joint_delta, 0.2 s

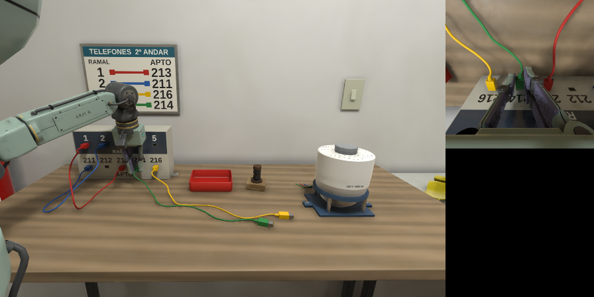R joints -53 100 77 79 -89 -94 -35, 843 141 66, 22 4 -97, -15 99 0, 16. Torso joints 583. Base. Camera 134 -243 362, 95 12 -29, 13 -99 1

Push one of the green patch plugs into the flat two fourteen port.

R509498501482507507509484 B500500500
